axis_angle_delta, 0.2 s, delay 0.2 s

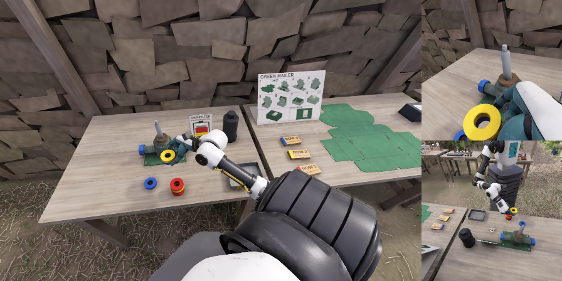R 464 -247 174, 25 67 -70, 94 -35 0, 34, tips 15 12 125, 15 78 126, 6 45 62, -10 43 56, -22 41 51. Head -45 47. Camera 49 -61 737, 47 -48 -74, -71 -70 0

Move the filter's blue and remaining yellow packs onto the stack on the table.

position: -5.8 2.3 -6.6; rotation: -0.02 -0.02 1.00 2.8; gripper: 1.9; thumb: 0.1 1.8 -0.2; index: 0.2 -1.9 -0.3; middle: 0.0 0.0 0.0; ring: 0.0 0.0 0.0; little: 0.0 0.0 0.0
head: 0.1 0.0
